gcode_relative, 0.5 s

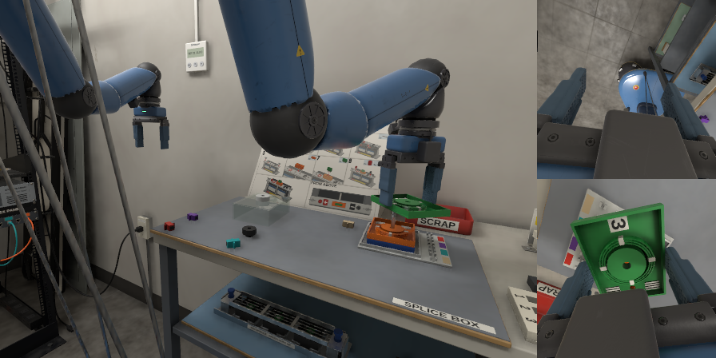R 411 -463 122, 0 0 -100, -53 85 0, 89. L 569 307 177, 0 0 -100, 0 -100 0, 94. Base. Camera -188 -376 261, 93 32 -20, 33 -94 3

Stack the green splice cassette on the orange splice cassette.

T1 G91 G1 X37.4 Y14.5 Z-4.1 A-0.4 B0.0 C-33.4 S84.2
